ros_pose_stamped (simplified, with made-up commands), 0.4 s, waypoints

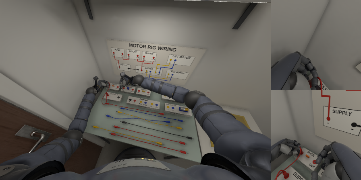R 607 101 140, -5 63 -78, 100 8 0, 9, tips 17 30 107, 18 64 108, 7 44 74, -10 41 66, -21 39 59. L 709 219 64, 50 -70 -51, -76 -63 13, 0, tips 16 -40 105, 20 -51 107, 6 -45 62, -10 -43 56, -22 -42 51. Base. Camera 122 -5 677, 63 -2 -78, -4 -100 0
right_pose: {position: {x: 0.6071, y: 0.1006, z: 0.1401}, orientation: {x: -0.638, y: -0.695, z: -0.227, w: 0.244}}
right_gripper: {position: 0.0088}
right_thumb: {thumb_x: 0.0174, thumb_y: 0.0298, thumb_z: 0.1066}
right_index: {index_x: 0.0179, index_y: 0.0635, index_z: 0.1076}
right_middle: {middle_x: 0.0066, middle_y: 0.0436, middle_z: 0.0744}
right_ring: {ring_x: -0.0099, ring_y: 0.0406, ring_z: 0.0660}
right_little: {little_x: -0.0215, little_y: 0.0392, little_z: 0.0592}
left_pose: {position: {x: 0.7092, y: 0.2192, z: 0.0642}, orientation: {x: 0.800, y: -0.339, z: 0.421, w: 0.262}}
left_gripper: {position: 0.0000}
left_thumb: {thumb_x: 0.0158, thumb_y: -0.0399, thumb_z: 0.1053}
left_index: {index_x: 0.0197, index_y: -0.0506, index_z: 0.1075}
left_middle: {middle_x: 0.0064, middle_y: -0.0455, middle_z: 0.0624}
left_ring: {ring_x: -0.0101, ring_y: -0.0429, ring_z: 0.0563}
left_little: {little_x: -0.0217, little_y: -0.0416, little_z: 0.0512}
base: {forward: 0.0000, left: 0.0000, turn_left: 0.000}

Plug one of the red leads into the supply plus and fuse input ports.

right_pose: {position: {x: 0.6097, y: 0.1019, z: 0.1386}, orientation: {x: -0.638, y: -0.694, z: -0.225, w: 0.245}}
right_gripper: {position: 0.0089}
right_thumb: {thumb_x: 0.0175, thumb_y: 0.0294, thumb_z: 0.1067}
right_index: {index_x: 0.0173, index_y: 0.0638, index_z: 0.1083}
right_middle: {middle_x: 0.0066, middle_y: 0.0437, middle_z: 0.0746}
right_ring: {ring_x: -0.0100, ring_y: 0.0407, ring_z: 0.0661}
right_little: {little_x: -0.0209, little_y: 0.0395, little_z: 0.0584}
left_pose: {position: {x: 0.7086, y: 0.2159, z: 0.0468}, orientation: {x: 0.805, y: -0.337, z: 0.411, w: 0.265}}
left_gripper: {position: 0.0002}
left_thumb: {thumb_x: 0.0202, thumb_y: -0.0564, thumb_z: 0.0966}
left_index: {index_x: 0.0226, index_y: -0.0369, index_z: 0.0979}
left_ring: {ring_x: -0.0102, ring_y: -0.0431, ring_z: 0.0561}
left_little: {little_x: -0.0210, little_y: -0.0407, little_z: 0.0518}
